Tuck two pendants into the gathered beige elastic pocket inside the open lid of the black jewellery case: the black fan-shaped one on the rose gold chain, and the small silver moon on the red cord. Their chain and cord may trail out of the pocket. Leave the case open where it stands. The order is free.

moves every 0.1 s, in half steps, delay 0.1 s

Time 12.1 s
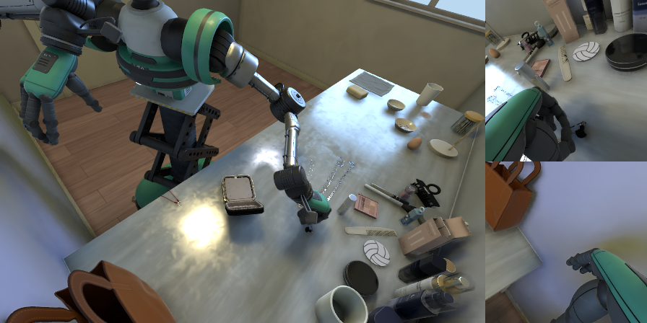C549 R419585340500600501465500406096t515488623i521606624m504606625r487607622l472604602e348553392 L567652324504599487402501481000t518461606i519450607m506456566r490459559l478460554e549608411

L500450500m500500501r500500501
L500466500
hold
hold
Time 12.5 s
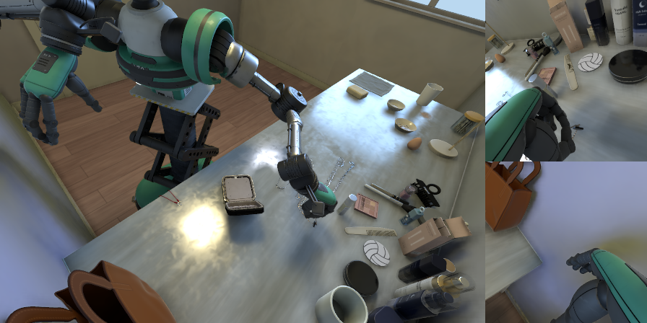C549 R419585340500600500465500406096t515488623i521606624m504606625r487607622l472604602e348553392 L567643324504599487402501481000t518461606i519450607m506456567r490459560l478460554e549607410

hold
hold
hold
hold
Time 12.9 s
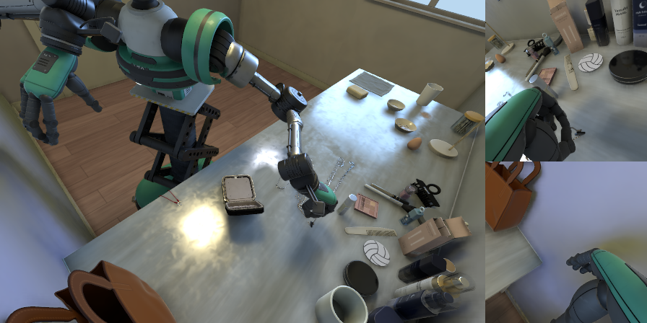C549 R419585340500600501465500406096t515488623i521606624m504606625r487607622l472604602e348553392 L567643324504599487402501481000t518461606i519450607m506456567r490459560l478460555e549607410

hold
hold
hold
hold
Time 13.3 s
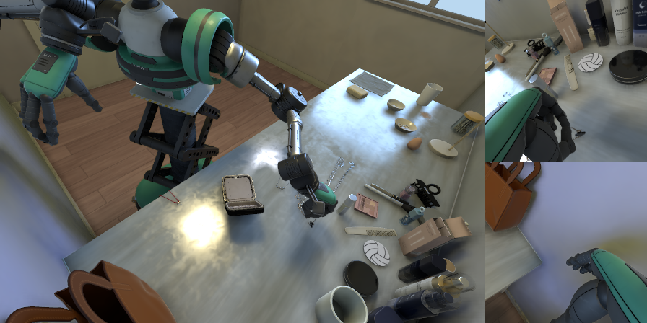C549 R419585340500600500465500406096t515488623i521606624m504606625r487607622l472604602e348553392 L567643324504599487402501481000t518461606i519450607m506456567r490459560l478460555e549607410

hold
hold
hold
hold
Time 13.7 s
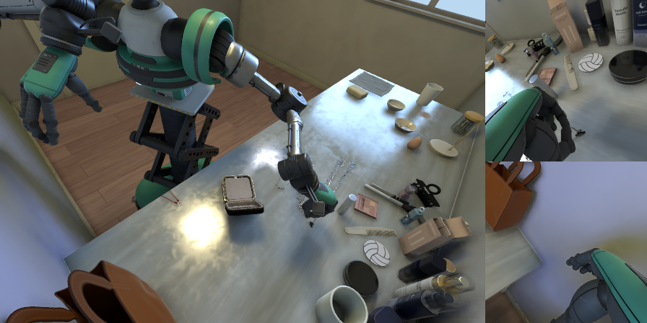C549 R419585340500600500465500406096t515488623i521606624m504606625r487607622l472604602e348553392 L567643324504599487402501481000t518461606i519450607m506456567r490459560l478460555e549607410

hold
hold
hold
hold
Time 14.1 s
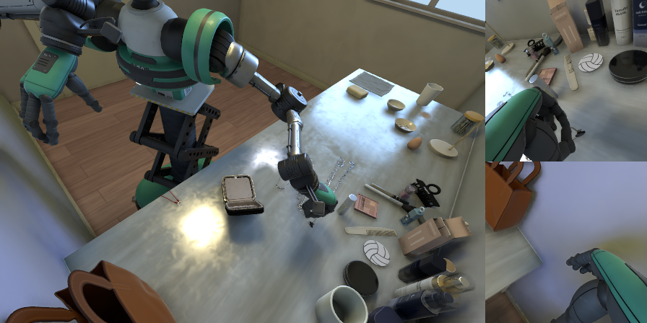C549 R419585340500600500465500406096t515488623i521606624m504606625r487607622l472604602e348553392 L567643324504599487402501481000t518461606i519450607m506456567r490459560l478460555e549607410

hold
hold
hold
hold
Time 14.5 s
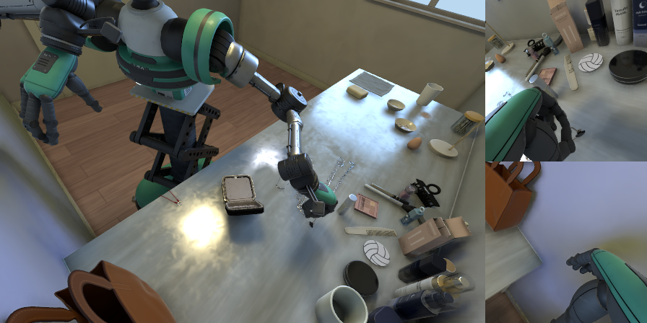C549 R419585340500600500465500406096t515488623i521606624m504606625r487607622l472604602e348553392 L567643324504599487402501481000t518461606i519450607m506456567r490459560l478460555e549607410

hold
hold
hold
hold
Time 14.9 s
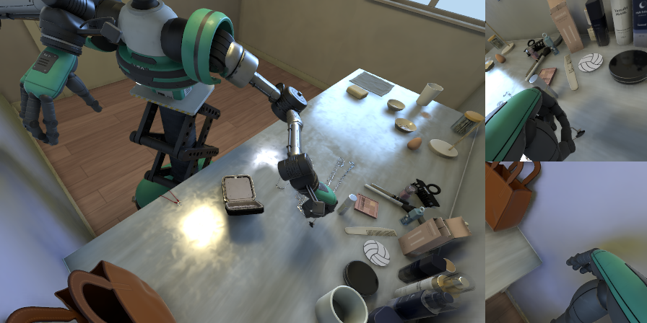C549 R419585340500600500465500406096t515488623i521606624m504606625r487607622l472604602e348553392 L567643324504599487402501481000t518461606i519450607m506456567r490459560l478460555e549607410

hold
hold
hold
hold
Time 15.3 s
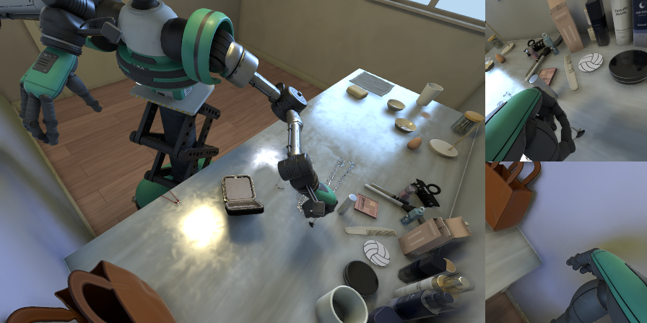C549 R419585340500600500465500406096t515488623i521606624m504606625r487607622l472604602e348553392 L567643324504599487402501481000t518461606i519450607m506456567r490459560l478460555e549607410

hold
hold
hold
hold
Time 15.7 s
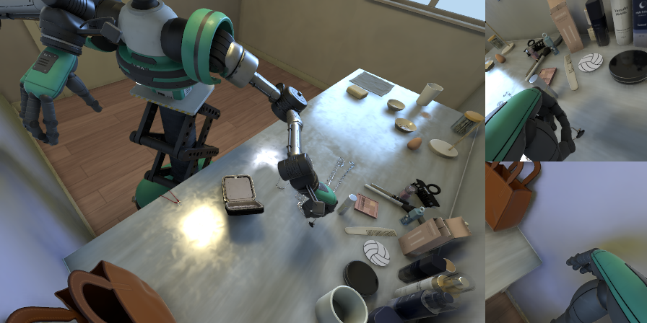C549 R419585340500600500465500406096t515488623i521606624m504606625r487607622l472604602e348553392 L567643324504599487402501481000t518461606i519450607m506456567r490459560l478460555e549607410

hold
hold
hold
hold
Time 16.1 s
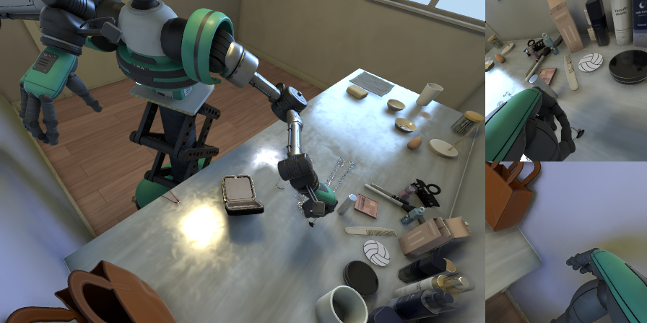C549 R419585340500600500465500406096t515488623i521606624m504606625r487607622l472604602e348553392 L567643324504599487402501481000t518461606i519450607m506456567r490459560l478460555e549607410

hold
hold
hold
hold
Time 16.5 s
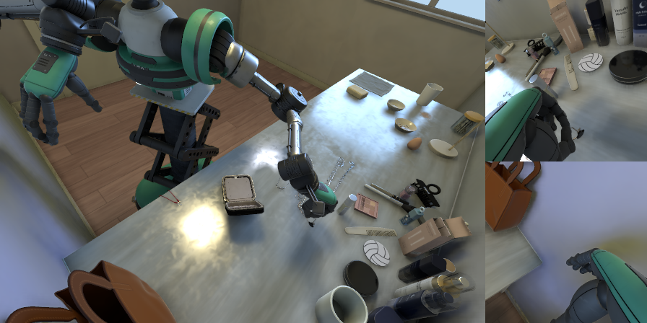C549 R419585340500600500465500406096t515488623i521606624m504606625r487607622l472604602e348553392 L567643324504599487402501481000t518461606i519450607m506456567r490459560l478460555e549607410

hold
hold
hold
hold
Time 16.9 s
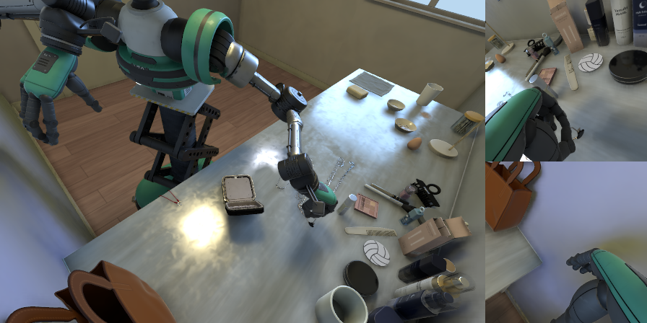C549 R419585340500600500465500406096t515488623i521606624m504606625r487607622l472604602e348553392 L567643324504599487402501481000t518461606i519450607m506456567r490459560l478460555e549607410

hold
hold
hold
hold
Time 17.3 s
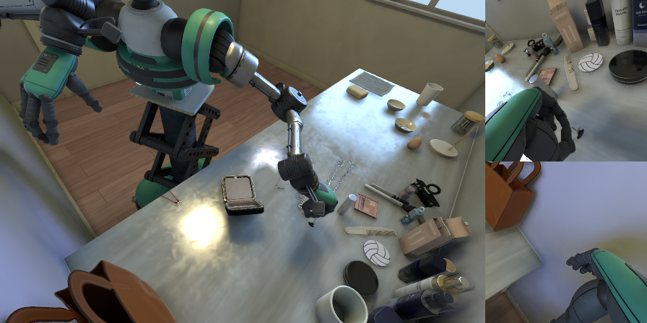C549 R419585340500600500465500406096t515488623i521606624m504606625r487607622l472604602e348553392 L567643324504599487402501481000t518461606i519450607m506456567r490459560l478460555e549607410

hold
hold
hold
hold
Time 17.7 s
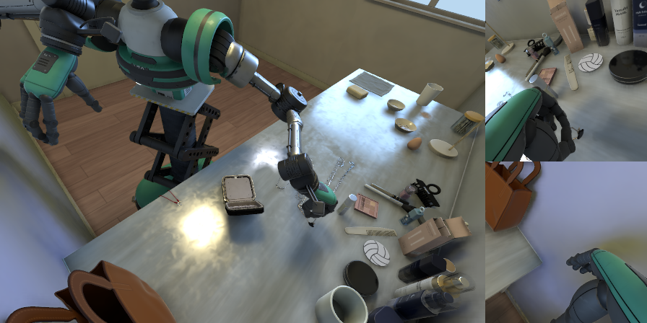C549 R419585340500600500465500406096t515488623i521606624m504606625r487607622l472604602e348553392 L567643324504599487402501481000t518461606i519450607m506456567r490459560l478460555e549607410

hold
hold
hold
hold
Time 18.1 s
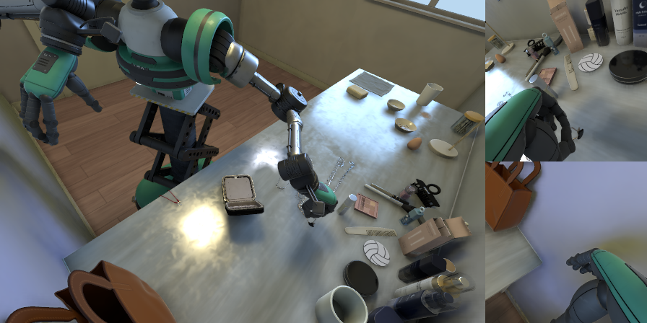C549 R419585340500600500465500406096t515488623i521606624m504606625r487607622l472604602e348553392 L567643324504599487402501481000t518461606i519450607m506456567r490459560l478460555e549607410

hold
L499488504501506498500
L496478509501514498500e506492517
L496464516501522496500
